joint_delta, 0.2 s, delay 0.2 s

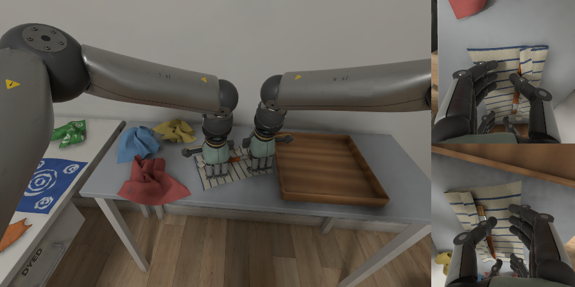R joints 112 14 -125 83 -55 15 -36, 647 -80 35, 19 6 -98, -94 -28 -20, 20, tips 0 -20 145, 23 18 146, 0 18 146, -23 18 147. L joints 112 8 -122 87 -63 11 4, 608 55 35, 20 7 -98, 94 28 21, 20, tips 0 20 145, 23 -18 147, 0 -18 147, -23 -18 147. Torso joints 615. Base. Camera 140 7 550, 75 7 -66, 9 -100 0

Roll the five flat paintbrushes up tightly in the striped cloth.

R491480481447511544419499t500500500i500500500m500499500r500499500 L484489509477482509549501t500499500i500500500m500500500r500500500 B500500500
